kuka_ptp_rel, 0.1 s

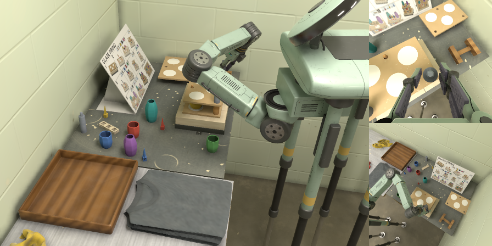R joints 27 112 81 111 96 93 -94, 342 -524 199, 36 -35 -87, -71 -71 0, 41. Torso joints 619. Base. Camera 686 1216 1158, -8 -80 -59, -100 8 3

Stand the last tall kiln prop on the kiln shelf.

GRIP(45.1)
